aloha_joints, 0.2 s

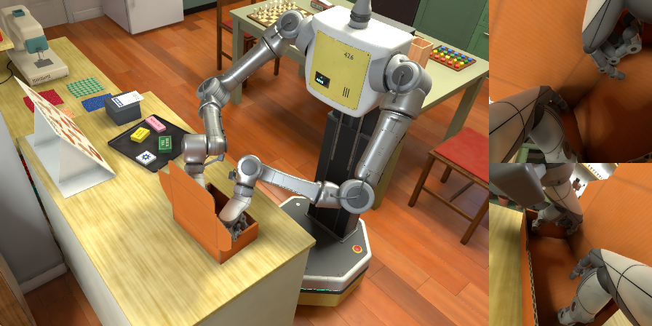R joints 43 29 -49 92 48 -60 11, 671 -48 19, -4 5 -100, 69 72 1, 39, tips 12 13 135, 17 89 137, 7 47 73, -11 44 64. L joints 39 17 -51 90 -3 -95 53, 672 113 38, 4 35 -93, -100 -6 -7, 58, tips 10 0 134, 16 -102 135, 7 -47 80, -10 -43 70. Torso joints 789. Camera 1231 709 1096, -52 -53 -67, -73 68 4
[0.686, 0.299, -0.894, 1.572, -0.060, -1.652, 0.918, 0.56, 0.010, 0.000, 0.134, 0.016, -0.102, 0.135, 0.007, -0.047, 0.080, -0.010, -0.043, 0.070, 0.746, 0.503, -0.855, 1.601, 0.839, -1.040, 0.191, 0.38, 0.012, 0.013, 0.135, 0.017, 0.089, 0.137, 0.007, 0.047, 0.073, -0.011, 0.044, 0.064, 0.789]

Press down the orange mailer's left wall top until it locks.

[0.684, 0.288, -0.894, 1.543, -0.035, -1.634, 0.914, 0.56, 0.010, 0.000, 0.134, 0.015, -0.102, 0.135, 0.007, -0.047, 0.080, -0.011, -0.043, 0.072, 0.731, 0.499, -0.858, 1.580, 0.842, -1.009, 0.170, 0.50, 0.010, 0.004, 0.134, 0.017, 0.098, 0.136, 0.007, 0.048, 0.072, -0.011, 0.044, 0.063, 0.787]
